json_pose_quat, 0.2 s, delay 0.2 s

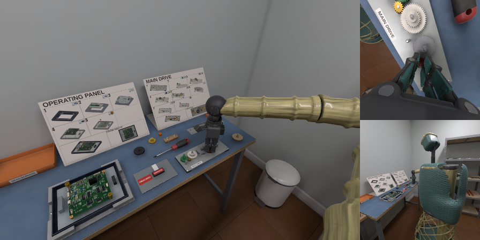R 616 -357 42, 0 0 -100, 89 -45 0, 14. Base. Head -20 35. Camera 133 -30 606, 77 -27 -58, -33 -94 0
{"arm": {"position": [0.616, -0.357, 0.042], "rotation": [0.001, 0.852, 0.523, 0.000], "gripper": 0.014}, "base": [0.000, 0.000, 0.000], "head": [-0.341, 0.619]}

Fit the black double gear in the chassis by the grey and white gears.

{"arm": {"position": [0.617, -0.352, 0.070]}}
